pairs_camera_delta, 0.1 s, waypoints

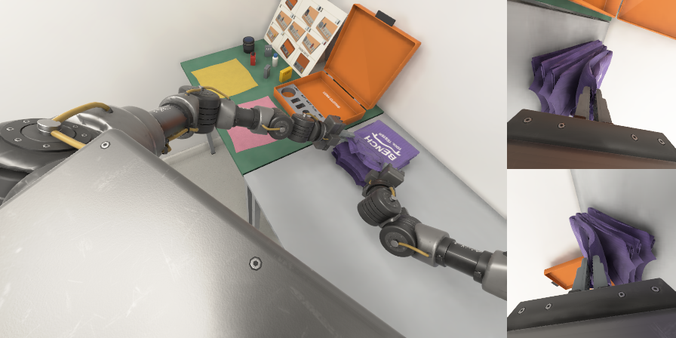R 415 -1 706, 50 -47 73, -34 67 66, 8. L 331 -111 772, 91 7 41, 35 -66 -66, 8. Base. Camera 716, 0 -52 -86

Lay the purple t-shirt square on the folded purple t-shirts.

R: position x=-3 y=+9 z=+11 rotation rx=+0.0 ry=+0.1 rz=+0.0 grip=-8 | L: position x=-3 y=+9 z=+10 rotation rx=+0.1 ry=+0.3 rz=-0.2 grip=-3 | base forward=+0 left=+0 turn_left=+0.0
